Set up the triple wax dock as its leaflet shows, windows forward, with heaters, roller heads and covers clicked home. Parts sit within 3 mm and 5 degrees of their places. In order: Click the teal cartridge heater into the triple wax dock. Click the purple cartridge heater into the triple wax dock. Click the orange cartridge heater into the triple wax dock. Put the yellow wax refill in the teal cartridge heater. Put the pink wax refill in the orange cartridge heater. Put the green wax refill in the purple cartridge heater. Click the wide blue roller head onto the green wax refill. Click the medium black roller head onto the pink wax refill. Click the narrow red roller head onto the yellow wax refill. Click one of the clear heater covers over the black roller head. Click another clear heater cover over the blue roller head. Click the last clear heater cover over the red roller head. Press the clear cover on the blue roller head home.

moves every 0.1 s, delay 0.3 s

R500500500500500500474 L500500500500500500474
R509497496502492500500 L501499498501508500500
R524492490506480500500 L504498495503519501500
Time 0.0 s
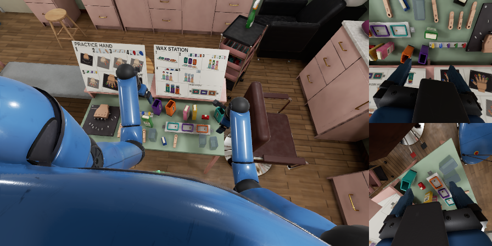C563 R551690344495599516453512413094e555648256 L442678374502599515404498527094e449647291

R535487483509470498500 L506498491505529502500
R542483477513463496500 L508496488507538502500
R543481473515460493500 L508495487508541503500
R539479471516459489500 L508495487509542504500
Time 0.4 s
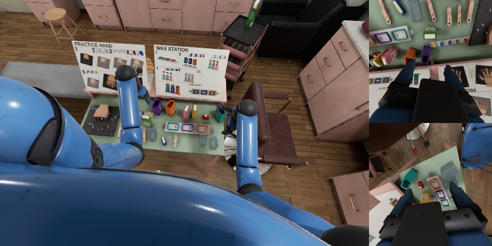C563 R558688341491597521472518406088e557649252 L443678373504598518411495546069e450648288

R535476470517460486500 L508495488510542505500
R531474469518461483500 L508494488511542506500
R527473468518462480500 L509492487512543507500
R524471466518463477500 L510491486513543508500
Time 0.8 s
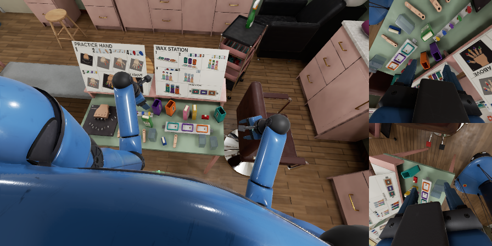C563 R576679329485592537533539414068e559652239 L446676368512596525456483588068e450650281

R520470465517465474500 L510491486514542509500
R516469466516466471500 L510490486515541509500
R511470470514470471500 L510489485516541510500
R506475477510477475500 L510488485517541511500
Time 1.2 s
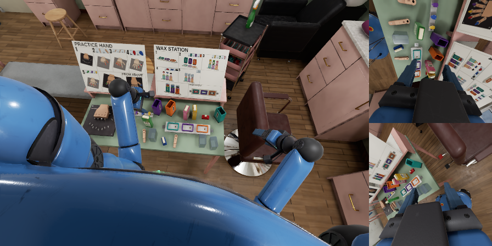C563 R588666314487583554584538461068e554652226 L451672362521592533521463591068e451652272

R503483485507485483500 L510487486518540512500
R502493494503493492500 L510486486519539513500
R501499499 L511486485519538514500
L512485485520538515500
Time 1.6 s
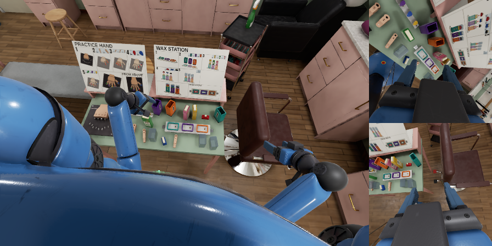C563 R592654303494575566600504504068e545651219 L456667355529587540574453548068e453652263

L512483485521537515500
L511483484522536515500
L510484485520533515500
L508487488517526512500
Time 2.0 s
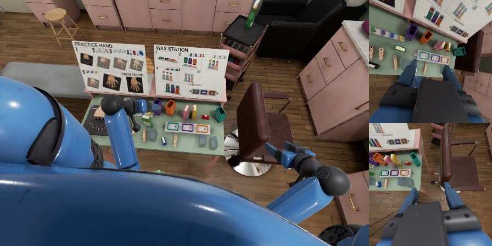C563 R592653301495574567600500508068e543651218 L460660348536581547593468484068e454652254

L506491493512517508500
L503496498505507504500
L501499500501502501500
L500500500
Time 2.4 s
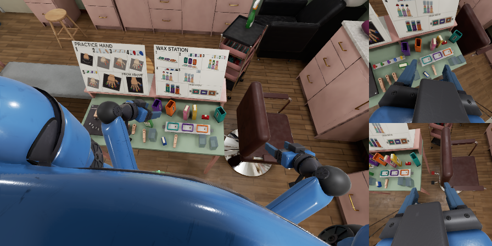C563 R592653302495574567600500508068e543651218 L465654343542575551579497439068e457651247

hold
B501501504
B504504517
B509507535
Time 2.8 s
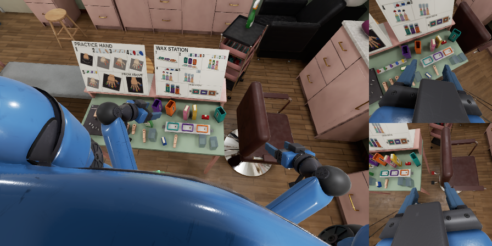C563 R592653301495574567600500508068e543651218 L465653342543574552577500436068e457651245

B513510548
B514512554
B513512552
B511510543
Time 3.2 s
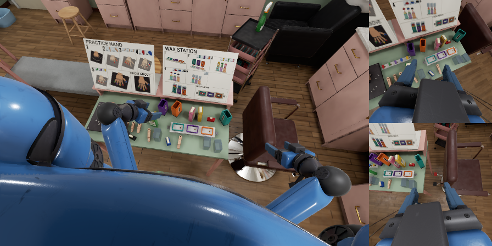C563 R592653302495574567600500508068e543651218 L465653343543574552577501436068e457651247

R500499497 B506506526
hold
hold
hold
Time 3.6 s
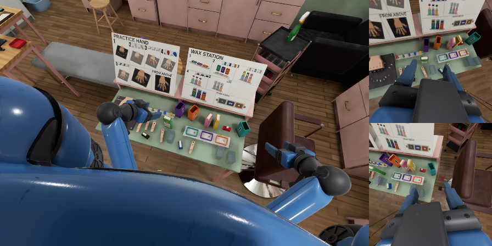C563 R593653301495575566600500508068e544651215 L465654342543574551577500436068e458651244

L501500500
hold
hold
hold
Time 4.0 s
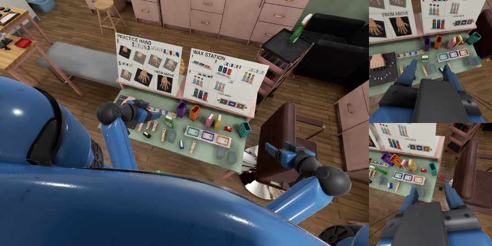C563 R592653302495574567600500508068e543651219 L465653343543574552577501436068e456651247

hold
hold
hold
R501502500 L501502500
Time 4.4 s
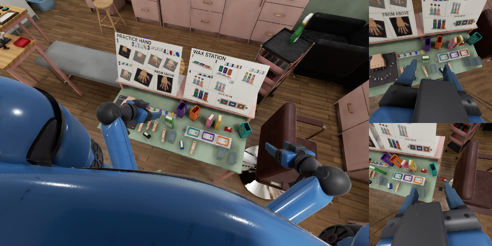C563 R593653301495575567600500508068e544651217 L465653342543574551577500436068e457651245

R500508501e500508500 L500508501e500508500
R499516501e500517500 L499516501e500517501
R499521500e500521500 L499521501e500521500
R500522500e499520499 L500522500e500520499
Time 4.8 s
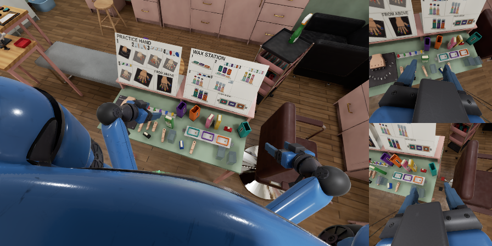C563 R592654302495574567600500508068e543651218 L465654342543574552577500436068e456651246

R500519500e500520500 L500519499e500520500
R500512499e502517501 L500512499e500516502
hold
hold
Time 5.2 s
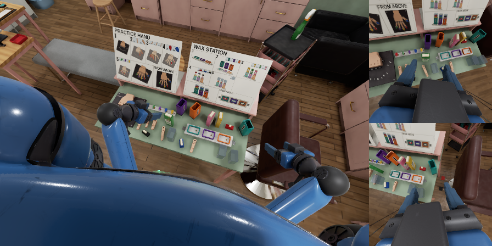C563 R592654301495574567600500508068e543650218 L465654342543574551577500436068e457650245

hold
hold
R500500500
L507501500500501500500
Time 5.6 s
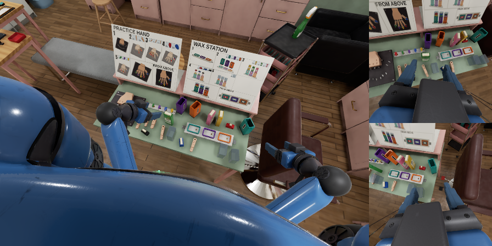C563 R592653301495574567600500508068e543651218 L465653342543574552577500436068e457651246

L523506501501504499500
L539511502501507499522
L552514502501509499500
L559516503502510498500
L561518503502510498500
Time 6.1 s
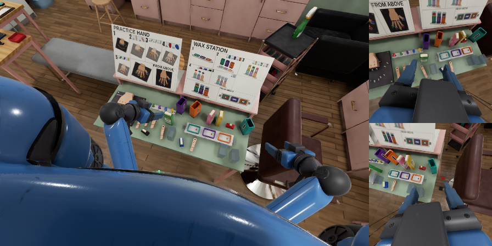C563 R592653302495574567600500508068e543651218 L470654342545574551575500434068e456651244

L561518503501509498500
L561518503501509498500
L561519504502509498500
L561519504501509498500
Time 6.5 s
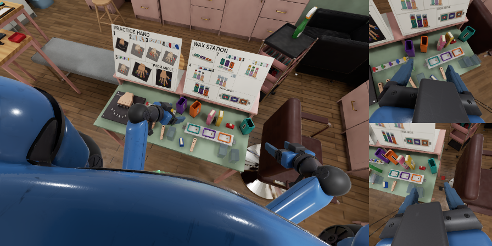C563 R592653302495574567600500508068e543651218 L494662344552572545565500424090e450651245

L562518503501508497500
L561518503501508497500
L561519503501509498500
L561519503501509498500
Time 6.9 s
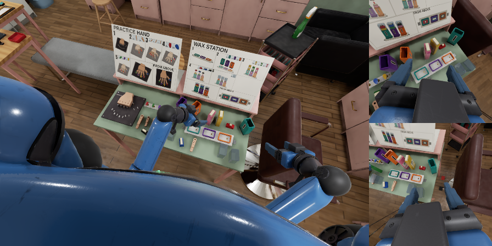C563 R592653302495574567600500508068e543651218 L521671346560570539554500416090e450652256

L560519503501509498500
L560519503501509498500
L560519503501508498500
L559519503501508498500
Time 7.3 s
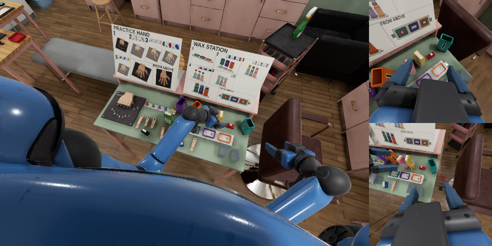C563 R592653302495574567600500508068e543651218 L548679347566568532543500410090e459652268

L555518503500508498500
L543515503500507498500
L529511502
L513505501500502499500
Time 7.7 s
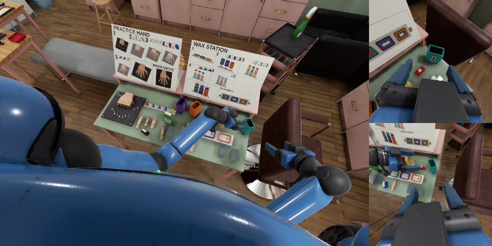C563 R592653301495574567600500508068e543651218 L575689349571566524531500405090e474648281

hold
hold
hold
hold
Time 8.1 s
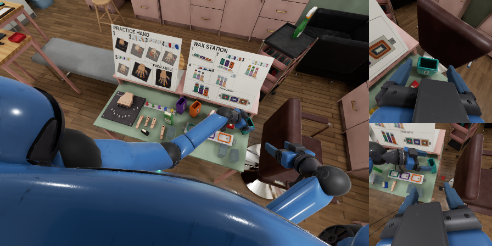C563 R592653301495574567600500508068e543651218 L588694349574564519525500403090e484642288

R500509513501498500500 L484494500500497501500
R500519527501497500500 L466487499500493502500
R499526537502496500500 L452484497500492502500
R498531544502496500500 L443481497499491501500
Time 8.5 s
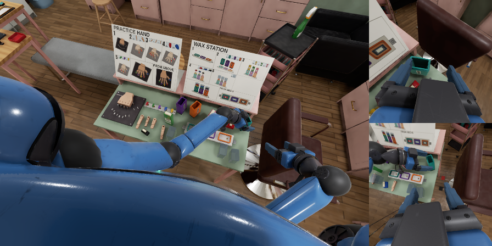C563 R592653302495574567600500508068e544651218 L588694350574564518524500403090e485642288

R498534547502496500500 L439480497499491501500
R498535547502496500500 L440480498499491502500
R499536546502496500500 L440480498499491502500
R500536546502496501500 L440481497499491502500
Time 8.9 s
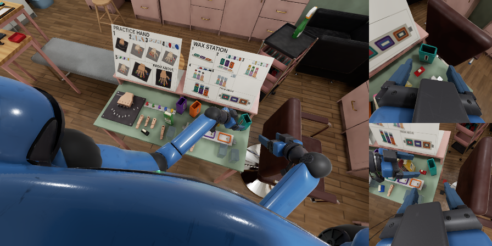C563 R592664317491573568599500513068e549652221 L569687348570566527535500407090e470649278

R499535545502496501500 L440481497499491502500
R499534543502497500500 L439480497499492502500
R499529534502498500500 L439480497500492502500
R498521524501498500500 L439481497499491502500
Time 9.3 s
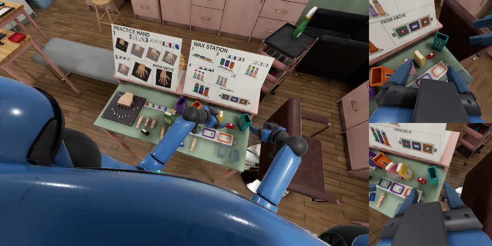C563 R591681338486571569598501520068e557652231 L542678347564568535548500412090e455652265

R499511513 L439480497499491502500
L439480497499492502500
L439480496499492502500
L439480496499491502500
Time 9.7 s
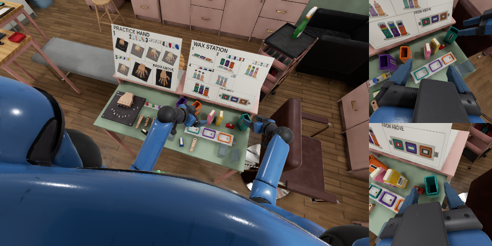C563 R591694353482570570597501524068e563651242 L515669345558571541559500419090e448652252

L439481497499490502500
L442482498498491502500
L452486498498493501500
L464489499499494501500
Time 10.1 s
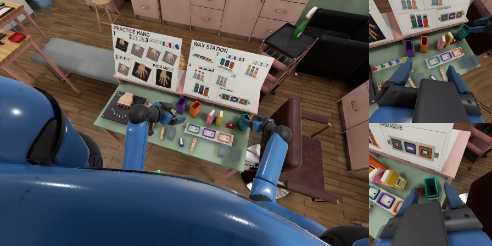C563 R591694354482570570597500524068e563651243 L488660343550572547568500427090e451651243

R500500500 L480494499
hold
L499500500
hold
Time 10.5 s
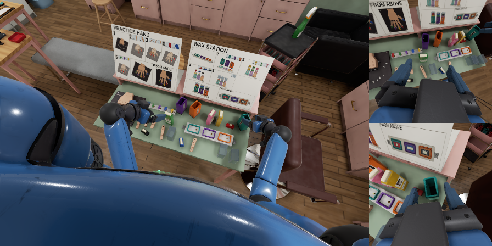C563 R591694354482570570597500524068e563651243 L467653342544574551576500435090e457651245

hold
hold
R498513506
R497526512501500500500
R497529513
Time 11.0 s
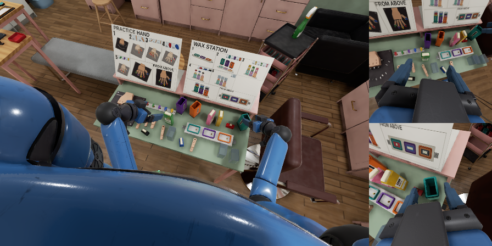C563 R591694354482570570597500524068e563651243 L465653342543574551577500436090e457651246

R497525512500500500460
R498515507500500499460
R499504502500500499460
R500500499500500500500
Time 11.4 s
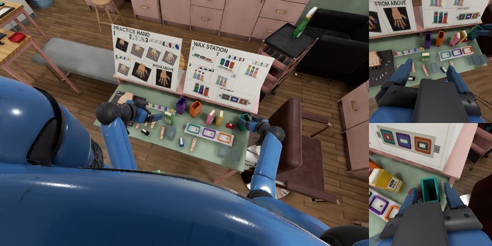C563 R590705359482569570597500524068e565650247 L465653342543574551577500436090e457651246

hold
R500499499500500500460
R500500500500500500490
R500500500500500500490
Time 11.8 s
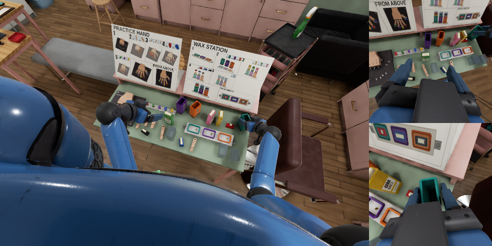C563 R589707360483569570597500524046e565650249 L465653342543574551577500436090e457651246

R500497500500500500490
R498483499
R495468497500497500500
R484465490500487500500
R471470483500477501500
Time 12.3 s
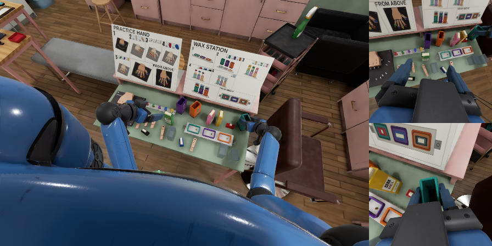C563 R589707360483569570597500524046e565650249 L465653342543574551577500436090e457651246

R461480480500473501500
R455490480501471500500
R450496481501471500500
R446499483500471500500
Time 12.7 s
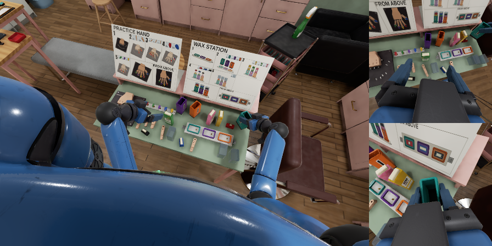C563 R582694356470569565591500542045e564650246 L465653342543574551577500436090e457651246

R440501487500472500500
R436503493500473501500
R436504499500476501500
R436505504500480500500
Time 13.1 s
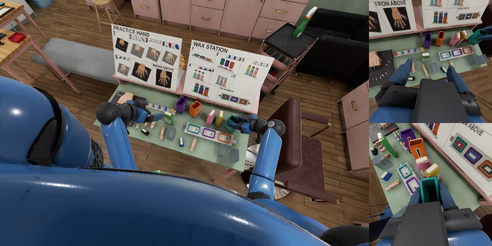C563 R561691347446569547565499576045e562650246 L465653342543574551577500436090e457651246

R438507509500488500500
R442508512
R455511510500499501500
R471512508
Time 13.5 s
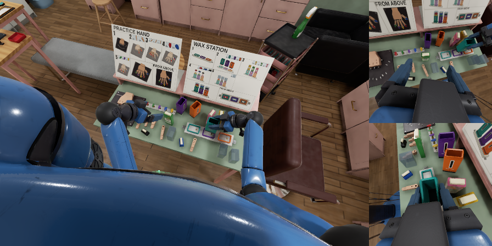C563 R532693346432569525534500594045e559649253 L465653342543574551577500436090e457651246

R486508504
hold
hold
hold
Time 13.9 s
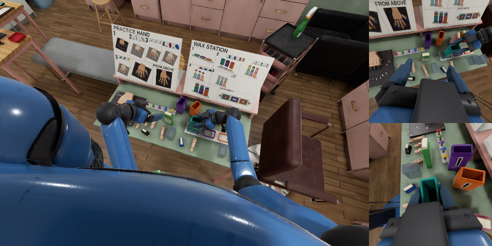C563 R513698351431569522530500595045e555647259 L465653342543574551577500436090e457651246

R499503500501500499500
R499506500
R499508500
R500508500
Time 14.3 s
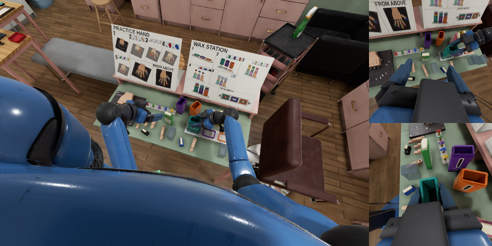C563 R512699351431569522530500595045e554647259 L465653342543574551577500436090e457651246

R501509500
R501510500
R500510499
R500513499
